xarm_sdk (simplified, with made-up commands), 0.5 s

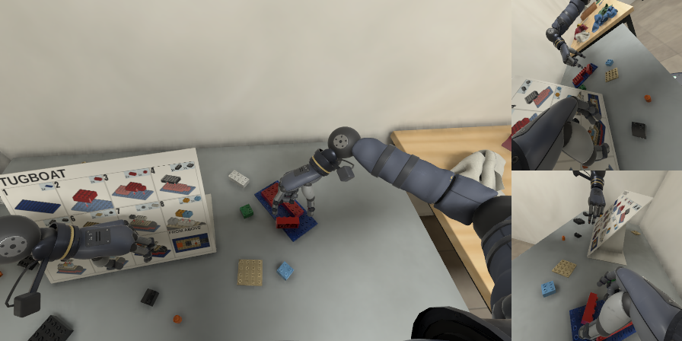R 413 -147 88, -39 7 -92, 18 98 -1, 54, tips 15 -1 125, 15 93 126, 6 44 74, -10 40 66, -21 39 59. L 328 242 113, 0 0 -100, -27 96 0, 43, tips 15 -17 124, 24 -75 125, 6 -76 126, -10 -40 66, -21 -39 60. Base. Camera 124 -10 666, 60 -8 -79, -13 -99 0
right.set_servo_cartesian([412.7, -147.1, 88.3, -179.6, -23.2, 169.3])
right.set_gripper_position(479)
right.move_thumb(15.3, -1.1, 125.2)
right.move_index(15.1, 92.5, 125.8)
right.move_middle(6.4, 43.5, 74.2)
right.move_ring(-9.6, 40.0, 65.7)
right.move_little(-20.9, 38.9, 59.2)
left.set_servo_cartesian([328.5, 242.4, 113.0, -179.9, 0.2, -164.6])
left.set_gripper_position(384)
left.move_thumb(15.0, -17.4, 124.0)
left.move_index(23.8, -75.5, 124.9)
left.move_middle(5.9, -76.1, 125.6)
left.move_ring(-10.0, -40.1, 66.0)
left.move_little(-21.2, -38.6, 59.6)
base.move(0.0, 0.0, 0.0)

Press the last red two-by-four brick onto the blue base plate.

right.set_servo_cartesian([414.5, -140.4, 66.4, -178.6, -39.8, 171.9])
right.set_gripper_position(471)
right.move_thumb(15.4, -0.3, 124.6)
right.move_index(15.1, 93.9, 124.9)
right.move_middle(6.4, 43.6, 75.0)
right.move_ring(-9.9, 40.1, 66.7)
right.move_little(-20.4, 38.9, 59.6)
left.set_servo_cartesian([328.6, 242.5, 112.8, -179.9, 0.2, -164.6])
left.set_gripper_position(383)
left.move_thumb(15.2, -17.1, 124.0)
left.move_ring(-10.1, -40.0, 66.0)
left.move_little(-20.9, -38.7, 59.7)
